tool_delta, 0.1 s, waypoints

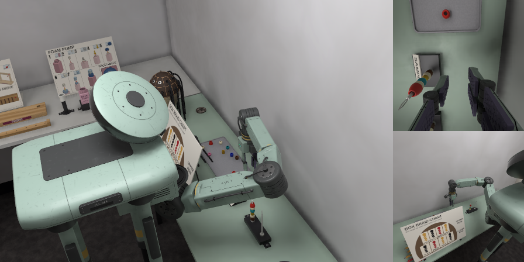R 123 1186 1423, -1 100 -1, 94 1 33, 29. Base. Camera 2096, -5 57 82, 100 9 0

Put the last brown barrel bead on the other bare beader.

R557509514499501505500 B499500500
